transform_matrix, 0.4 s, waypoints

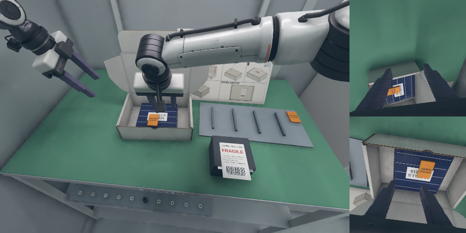R 555 38 984, 41 -2 -91, 4 100 0, 54. L 607 289 1031, 23 -33 -92, 97 5 23, 70. Base. Head 0 48. Camera 149 0 1371, 67 0 -74, 0 -100 0
right matrix: -0.909 0.042 0.414 0.555 0.039 0.999 -0.016 0.038 -0.414 0.001 -0.910 0.984; gripper: 0.054
left matrix: 0.027 0.972 0.233 0.607 0.944 0.052 -0.325 0.289 -0.328 0.229 -0.917 1.031; gripper: 0.070
base: 0.000 0.000 0.000
head: -0.001 0.836

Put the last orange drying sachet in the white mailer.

right matrix: -0.912 0.032 0.409 0.553 0.028 0.999 -0.015 -0.020 -0.410 -0.003 -0.912 0.986
left matrix: 0.108 0.981 0.163 0.651 0.905 -0.029 -0.425 0.282 -0.412 0.193 -0.890 1.044; gripper: 0.076
